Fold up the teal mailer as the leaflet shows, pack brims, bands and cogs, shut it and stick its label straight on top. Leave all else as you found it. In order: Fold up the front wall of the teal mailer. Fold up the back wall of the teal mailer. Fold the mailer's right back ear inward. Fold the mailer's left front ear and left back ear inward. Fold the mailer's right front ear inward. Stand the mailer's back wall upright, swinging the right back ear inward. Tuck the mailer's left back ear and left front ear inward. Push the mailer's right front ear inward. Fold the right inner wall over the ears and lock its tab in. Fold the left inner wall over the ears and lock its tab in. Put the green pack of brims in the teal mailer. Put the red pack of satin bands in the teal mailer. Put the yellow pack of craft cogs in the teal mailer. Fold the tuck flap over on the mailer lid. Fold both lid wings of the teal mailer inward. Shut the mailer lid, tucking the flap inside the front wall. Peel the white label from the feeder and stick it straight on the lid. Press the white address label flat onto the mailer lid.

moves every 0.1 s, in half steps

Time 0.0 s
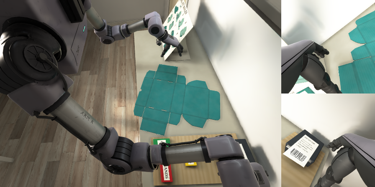C557 R575652259500600500600500506096t515488623i526605624m505606625r484606622l460602603e473621269 L536659425500600500400500493096t515512623i526395624m505394625r484394622l460398603e435630446

hold
B495502500
B484507500
B468514500
B457519501
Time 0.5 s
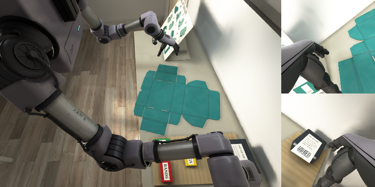C557 R567652262500600500600500506096t515488623i526605624m505606625r484606622l460602603e467621271 L528659428500600500400500493096t515512623i526395624m505394625r484394622l460398603e429630448

B451522501
B454520501
B465515500
B480508500
hold
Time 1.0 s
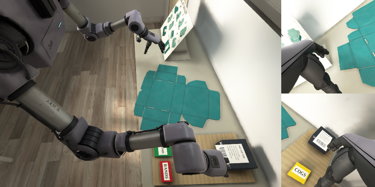C557 R547652269500600500600500506096t515488623i526605624m505606625r484606622l460602603e446621279 L508659435500600500400500493096t515512623i526395624m505394625r484394622l460398603e409630455

hold
hold
hold
hold
hold
R500502500 L500502500
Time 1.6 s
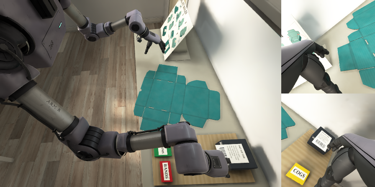C557 R549652268500600500600500506096t515488623i526605624m505606625r484606622l460602603e447621279 L510659435500600500400500493096t515512623i526395624m505394625r484394622l460398603e409630455

R500512500e500512500 L500512500e500512500
R500528500e500528500 L500528500e500528500
R500538500e500540500 L500538500e500538500
R500532500e500536500 L500532500e502534501
R500518500e500522500 L500518500e500522500
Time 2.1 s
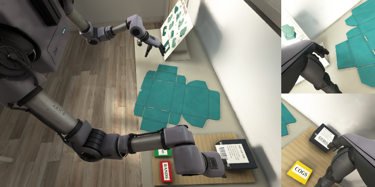C557 R548659268500600500600500506096t515488623i526605624m505606625r484606622l460602603e447628279 L509666435500600500400500493096t515512623i526395624m505394625r484394622l460398603e409636455

hold
hold
hold
R500502500 Lm500503500
Lm500520498r501513501l501503502
Lm500547483r503539494l505524506
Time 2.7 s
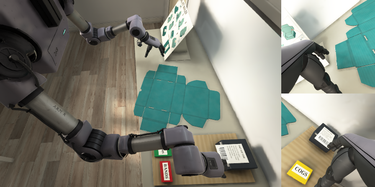C557 R549659268500600500600500506096t515488623i526605624m505606625r484606622l460602603e447629279 L509666435500600500400500493096t515512623i526395624m505408624r485403623l461401605e409637455

Li500501500m500555459r505560468l511555493
Lm500538455r503550451l512559464
Lm500514468r501523454l506535452
hold
Ll500500489
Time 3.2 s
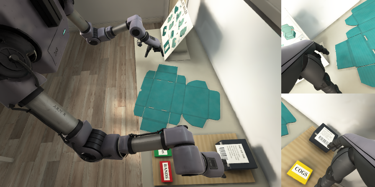C557 R549659268500600500600500506096t515488623i526605624m505606625r484606622l460602603e447629279 L509666435500600500400500493071t515512623i526396624m505456575r489460568l473463562e409637455

Lt500503499i500499500r500500497l500500497
Lt501512495i502487494r500500499
Lt502518492i501491496
Lt502515493i501493497
Li501491495
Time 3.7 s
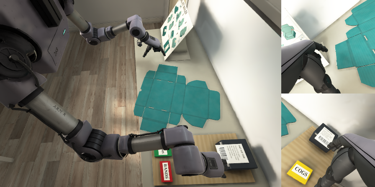C557 R549659268500600500600500506096t515488623i526605624m505606625r484606622l460602603e447629279 L509666435500600500400500493089t517524618i527384620m505456574r489460566l473463560e409637455

Lt500507496
hold
Li501494496
hold
Lt500503498
Li501494496
hold
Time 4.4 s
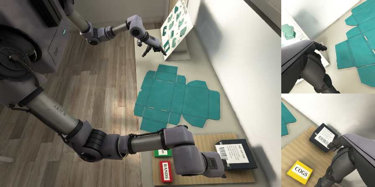C557 R549659268500600500600500506096t515488623i526605624m505606625r484606622l460602603e447629279 L509666435500600500400500493096t517531614i528379617m505456574r489460566l473463560e409637455

Li501494496
Li501494496
Rm500497500 Li501495496
Rm500480498r501487501l501497502 Li501495496
Rm500453483r503461494l505476506 Li501495496
